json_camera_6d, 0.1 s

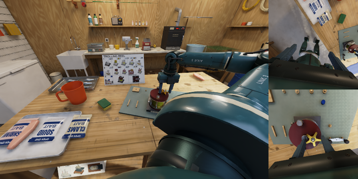R 195 10 570, 0 82 57, 100 0 0, 52. L -251 -82 84, 0 82 57, 68 -42 60, 110. Base. Head -47 35. Camera 493, 0 -82 -57
{"right": {"position": [0.195, 0.010, 0.570], "rotation": [0.004, -0.569, 0.822, 1.000, 0.003, -0.003], "gripper": 0.052}, "left": {"position": [-0.251, -0.082, 0.084], "rotation": [-0.736, -0.388, 0.554, 0.677, -0.422, 0.603], "gripper": 0.110}, "base": [0.000, 0.000, 0.000], "head": [-0.828, 0.609]}

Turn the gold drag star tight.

{"right": {"position": [0.194, 0.010, 0.570], "rotation": [0.450, -0.504, 0.737, 0.893, 0.257, -0.369], "gripper": 0.042}, "left": {"position": [-0.250, -0.082, 0.084], "rotation": [-0.736, -0.388, 0.554, 0.677, -0.422, 0.603], "gripper": 0.110}, "base": [0.000, 0.000, 0.000], "head": [-0.828, 0.609]}
